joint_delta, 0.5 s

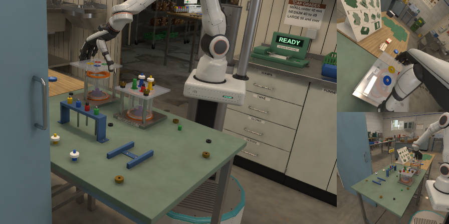R joints 61 14 115 -62 45 77, 258 -538 179, 0 0 -100, -39 -92 0, 136, tips 23 -32 167, 30 161 170, 6 160 172, -17 159 168, -40 150 144. Torso joints 540. Base. Camera 1745 91 611, -92 -16 -37, -21 97 11

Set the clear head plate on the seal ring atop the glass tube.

R504494522482469538500t495512503i500478507m501489502r501486504 B500500500
